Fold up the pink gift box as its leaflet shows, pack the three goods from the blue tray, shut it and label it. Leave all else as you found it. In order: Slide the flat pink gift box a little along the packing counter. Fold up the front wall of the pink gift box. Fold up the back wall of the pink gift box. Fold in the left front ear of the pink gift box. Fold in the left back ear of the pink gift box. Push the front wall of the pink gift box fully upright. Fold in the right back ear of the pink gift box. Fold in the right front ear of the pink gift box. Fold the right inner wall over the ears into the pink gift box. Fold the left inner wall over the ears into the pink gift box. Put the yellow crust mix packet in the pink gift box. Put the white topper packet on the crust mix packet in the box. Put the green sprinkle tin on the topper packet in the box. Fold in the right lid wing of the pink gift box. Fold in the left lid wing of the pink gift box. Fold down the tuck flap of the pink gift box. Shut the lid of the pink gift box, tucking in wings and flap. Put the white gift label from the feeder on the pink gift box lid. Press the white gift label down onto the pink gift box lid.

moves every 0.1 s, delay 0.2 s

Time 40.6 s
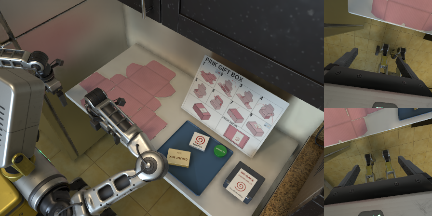C553 R452730387500600500575500434110e500687334 L390733434500600500575500434110e318670430

hold
R500498500 L500498500
R500494500e500494500 L500494500e500494500
R500488500e500487500 L500488500e500487500
R500482500e500482500 L500482500e500482500
R500478500e500479500 L500478500e500480499
R500476500e499478500 L500476500e500479499
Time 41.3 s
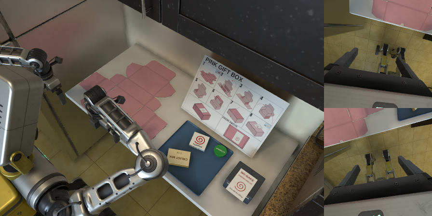C553 R452726387500600500575500434110e499684334 L390729434500600500575500434110e318667430

R500477500e500479500 L500477500e500479499
R500479500e500480500 L500479500e500480500
R500480500e500480500 L500480500e500480500
R500482500e500481500 L500482500e500481501
R500481500e500481500 L500482500e500481500
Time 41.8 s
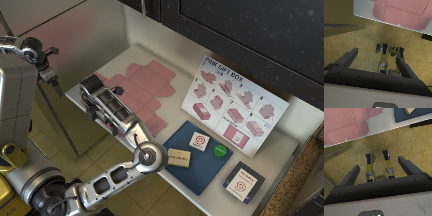C553 R452713387500600500575500434110e499672334 L390716434500600500575500434110e318656430

R500482500e500482500 L500482500e500481500
R500481500e500481500 L500481500e500481500
R500481500e500481500 L500481500e500481500
R500481500e500481500 L500481500e500481500
R500482500e500481500 L500482500e500481500
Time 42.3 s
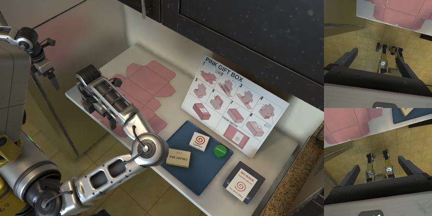C553 R452702387500600500575500434110e499662334 L390705434500600500575500434110e318645430

R500482500e500481500 L500482500e500481500
R500481500e500481500 L500481500e500481500
R500481500e500481500 L500481500e500481500
R500484500e501482500 L500483500e500482501
R500489500e501485500 L500489500e500484502
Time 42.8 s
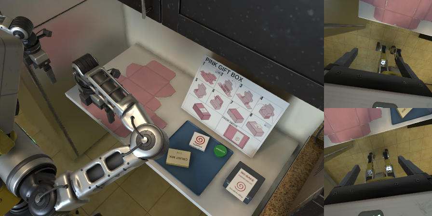C553 R452692387500600500575500434110e499651334 L390695434500600500575500434110e318634430

R500495500 L500495500e500491501
hold
hold
hold
hold
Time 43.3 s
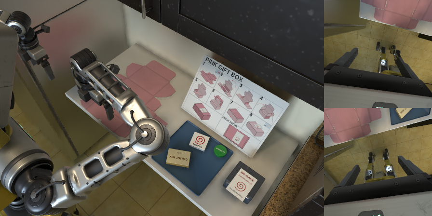C553 R452688387500600500575500434110e500645334 L390691434500600500575500434110e318628430

hold
L501500500500499499500
L503502500498496497500
L507504500496491493500
L511505500494485489500e491507500
L516505500492480486500e488509499
L521504501489475483500e486515501
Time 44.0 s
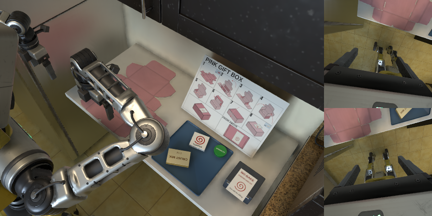C553 R452688387500600500575500434110e500645334 L392692434505600497579494440110e317630431

L524503503485471480500e484520501
L527500505481467478500e482523501
L530497506477464477500e482526502
L531493509472463476500e483529502
L530489514468463475500e485532502
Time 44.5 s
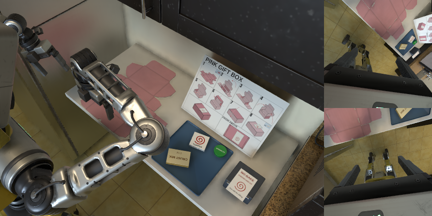C553 R452688387500600500575500434110e500645334 L403694436543589486589455491110e309639431

L528486518465463475500e486534502
L524485520461464475500e487535501
L520485522459467475500e490535501
L516486524459471475500e495535502
L512488525459474476500e498533503
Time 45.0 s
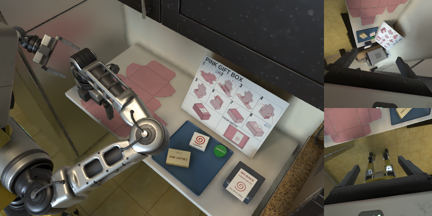C553 R452688387500600500575500434110e500645334 L419688444587548490538447576110e301656432

L508491525461477477500
L505495523464481479500
L502498520467484481500e504525502
L501500516472487483500e505520502
L500502512477490486500e504518501
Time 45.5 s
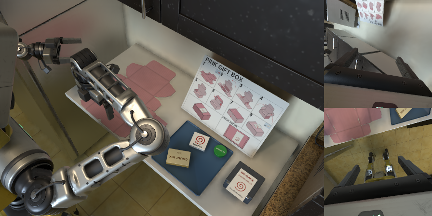C553 R452688387500600500575500434110e500645334 L424682456599508514486507599110e300674433

L500502510482493489500e503514501
L500502507487495493500e503509501
L500501504493497496500e501503501
hold
hold
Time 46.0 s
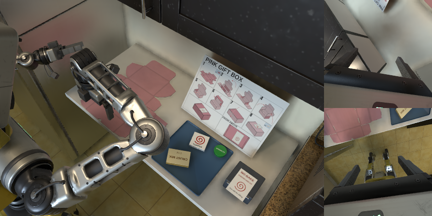C553 R452688387500600500575500434110e500645334 L425683464594492534476557579110e302683434

hold
hold
L499500503498499499500
L498500509493496496500
L498500518487493492500
L496502528480490488500
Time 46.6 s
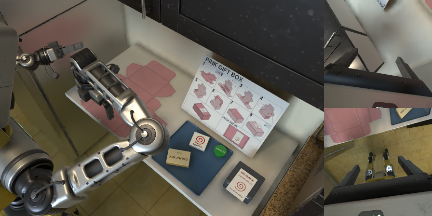C553 R452688387500600500575500434110e500645334 L425683464593491536476559577110e302683434

L493507536473486484500
L491515540467483482500
L491527541462481481500
L492542537457480481500e522537498
L495556529453480482500e526538496
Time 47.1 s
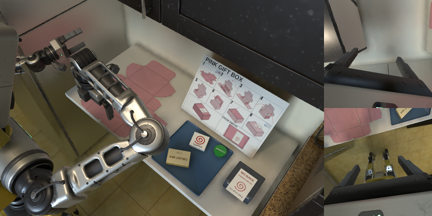C553 R452688387500600500575500434110e500645334 L421688483577491564485594531110e307694434

L499567516449480484500e529537495
L503572502447480485500e532535494
L498560497452477485500e532532492
L489543498458473486500e530527491
L485534495462473489500e529523491
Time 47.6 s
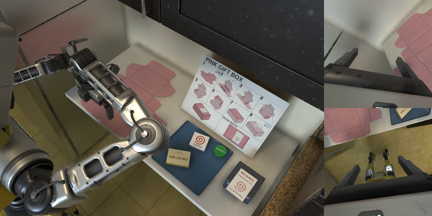C553 R452688387500600500575500434110e500645334 L420722493551540576523579443110e322714432

L487531488464476491500e528520491
L491528481466480493500e526517490
L494524477470483495500e523513491
L496520477475487497500e519510492
L498515480480491498500e515508493
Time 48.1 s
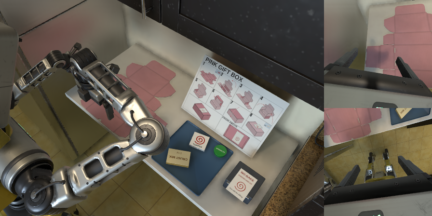C553 R452688387500600500575500434110e500645334 L414739486532579552565522427110e338727427

L499509485486494499500e511505495
L499504491493496500500
L500502497497499500500
L500500500
hold
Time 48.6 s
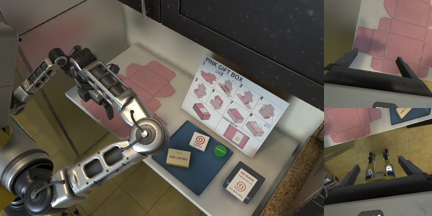C553 R452688387500600500575500434110e500645334 L413745478529590533575500434110e345731424

hold
hold
R499500500
R498501502500500502500
R495503504501501504500
R492505506501502506500
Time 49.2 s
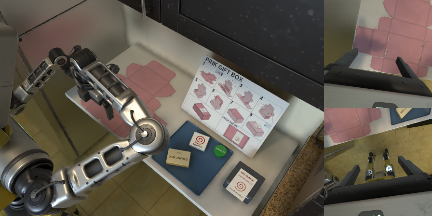C553 R452688387500600500575500434110e500645334 L413745478529590532575500433110e345731424

R490505507501502508500e501504501
R488506510502502510500e501503500
R486507512502503512500e501506502
R483507514502505513500e502509503
R482507517503506515500e502510503
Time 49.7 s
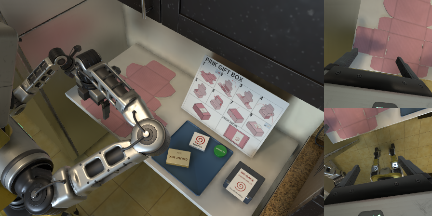C553 R447691391485599503571513431110e500647334 L413745478529590532575500433110e345731424

R481506520503506517500e502510503
R480505522503508518500e503512502
R481504525504510519500e502513503
R482504529504511521500e502514503
R485502532504513522500e502514503 L500500500
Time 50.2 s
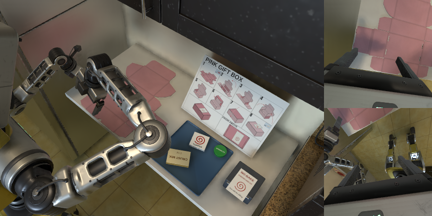C553 R437694400459591510557534425110e501652336 L413745478529590533575500433110e345731424

R488501534504515522500e502518504
R490498536503519523500e502519503
R492494538499523528500e502517501
R492488538492528535500
R494482537483533542500
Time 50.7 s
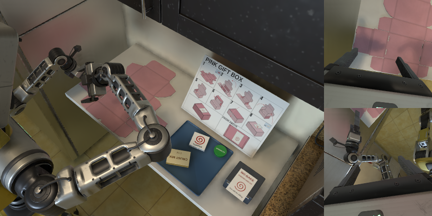C553 R428694420429562534509555417110e502661339 L413745478529590532575500433110e345731424

R501480538477534548500
R511483540474534552500
R523491541472535554500
R534501540470535556500
R542513536470534557500
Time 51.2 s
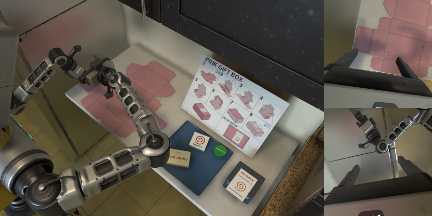C553 R429686440425521563436501423110e502674340 L413745478529590532575500433110e345731424

R541520529472531556500
R530520519476526552500e494522503
R515514511480520548500e494516504
R506509507484517546500e493513506
R503508505487516546500e493513506
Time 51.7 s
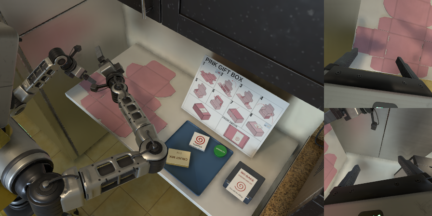C553 R448694458467505594470405495110e499686342 L413745478529590533575500433110e345731424

R502510503488515546500e493512506
R503512501488515545500e493512505
R502513499489516544500e492513505
R501515497489516543500e492512505
R503517496490517542500e492511505
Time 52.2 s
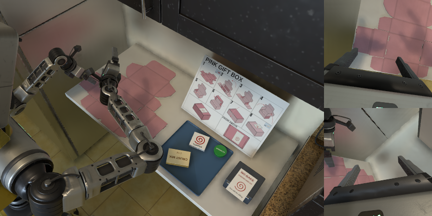C553 R450699460487511599548414516110e495693345 L413745478529590532575500433110e345731424

R506522494490519540500e494508503
R512527492488520538500e497504502
R517531490487521536500e500499501
R521534487486523534500e502495500
R521533484486524531500e503493500
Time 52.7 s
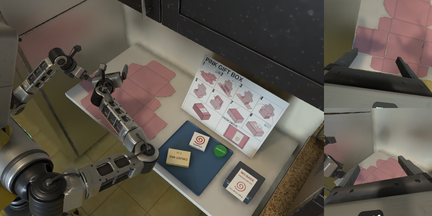C553 R454712456508533594599484497110e492698346 L413745478529590532575500433110e345731424

R520531481487525528500e503494500
R518530479488525525500e503494500
R515527479489525523500e502495500
R513524478490525520500e502495500
R511521478490523517500e502495500
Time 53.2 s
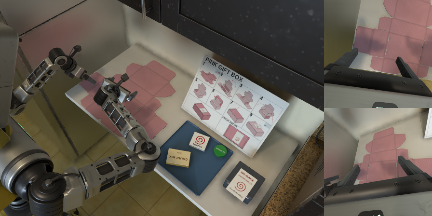C553 R465729447522563574582529451110e493696346 L413745478529590532575500433110e345731424

R510518478491522515500e502495500
R509515479492521513500e502495500
R507513480493519510500e501497500
R505511482494517508500e501497500
R504510484494515507500e501497500
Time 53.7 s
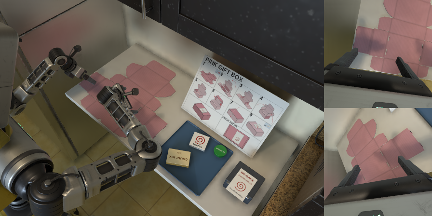C553 R471740435528582551542537417110e495693346 L413745478529590532575500433110e345731424

R504507487495513506500e501497500
R503505489496511505500e501497500
R502504491497508503500e501498500
R501503493498506502500e500500500
R501501496
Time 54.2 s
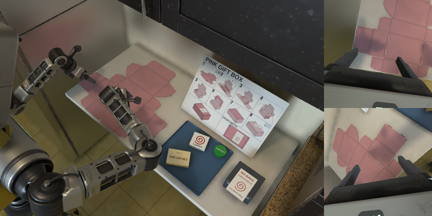C553 R473744427529589535515532407110e495692346 L413745478529590532575500433110e345731424

R500501498499501501500
hold
R500500501500500500500
hold
hold
B506500500
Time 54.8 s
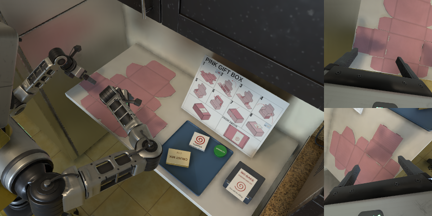C553 R473745425529590533511531405110e495692346 L413745478529590532575500433110e345731424

B516500500
B523500500
R501501501 B520500500
hold
hold
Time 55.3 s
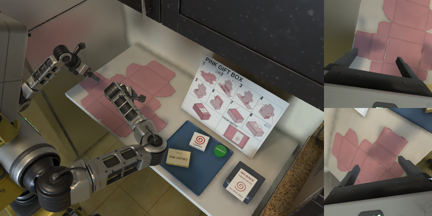C553 R478745431529590533511531405110e499692350 L418745483529590532575500433110e349731428

hold
hold
hold
hold
R503519505500500500460 L503519505500500500460
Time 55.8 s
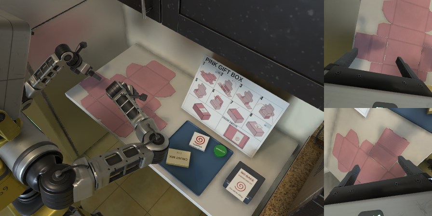C553 R479745431529590533511531405110e500692352 L418745484529590532575500433110e350731430

R507538510500500500460 L506538510500499500460
R508546512500499500460 L507545511500499500460
R507544511500499500460e488517505 L507544510501500500460
R505542508501500500460e488515505 L505542507501500500460
R503539505501500499461 L503539504500500500470
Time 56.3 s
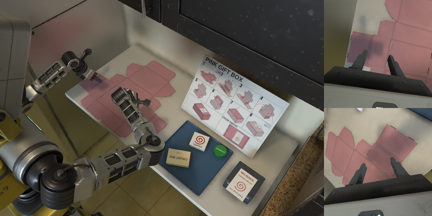C553 R481760435528590533511531405054e497698353 L421761488529590533575500434044e351733427

R501531502 L501531501
R500522500 L500521500
R500511500 L500511500
R500504500
hold
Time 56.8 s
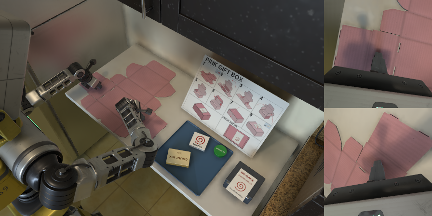C553 R483777437529590533512531406000e491706355 L422777489529590533575500434000e352735424

hold
R499502493 L499503493
R498501486 L498502486
R497501480 L497502480
R496502477 L497502477
R497502476e511499485 L497502477
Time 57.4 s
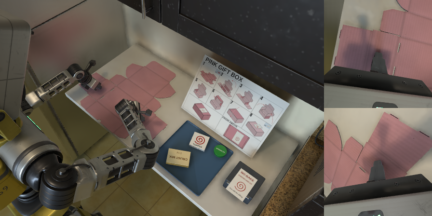C553 R482776435529589534512532406000e492706353 L421777487529590534575500434000e351736422

R497502476 L496502477
R498502479 L497502479
R498502483 L497502482
R498502489 L498502489
hold
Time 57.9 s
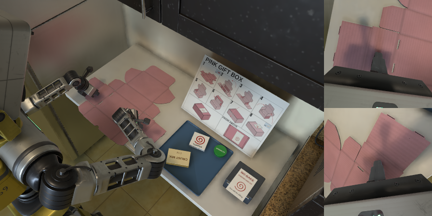C553 R481776425529589534512532406000e498706345 L420777477529590534575500434000e346738416

hold
L500502499
R500500498499501502500 L500500499498499499500
R500494498496508509500 L499488497493498491500
R501487499494517516500 L497476494488497482500
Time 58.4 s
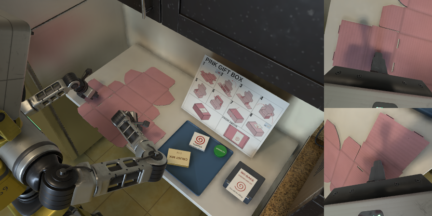C553 R480777421529590534511532406000e499707343 L419777473529590533575500434000e345739414

R500481501494520519500 L492475489485497478500
R500481500494520520500e503493502 L487482481484497477540
R501482499494520521500e503494501 L482491471483496475500
R501483498494521520540e503495500 L477499463482496474500
R501483497494521520540 L475502461482496474500e476500446
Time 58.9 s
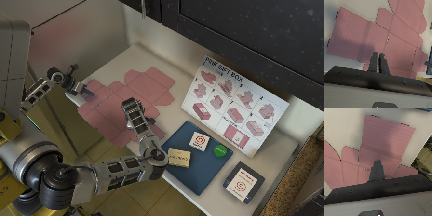C553 R480769421507598517472519406000e500704344 L415767466559579515571457444022e336739408

R501483497494520520540 L475502461482496473500e484498446
R502484496494520520533 L476503461482496473500e491496449
R502484496494520520500 L478505464482496474500e499496456
R502484495494520520500 L486509472483496475500
R502485494494520520500 L496514481484496476500
